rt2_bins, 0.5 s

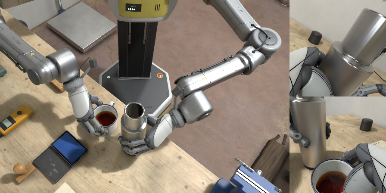R 624 -179 54, 1 50 -87, 100 -2 0, 75, tips 11 6 134, 25 98 135, 6 97 135, -11 92 131. L 699 -102 112, -31 -85 -42, -94 34 1, 53, tips 13 -15 133, 25 -82 134, 7 -86 135, -10 -92 131. Camera 1010 -123 806, -53 11 -84, 9 99 7

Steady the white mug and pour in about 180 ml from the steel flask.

0 128 128 128 128 128 128 48 127 120 128 128 134 128 128 133 128 128 134 128 128 128 128 128 128 128 105 128 138 129 128 120 128 128 122 128 128 122 128
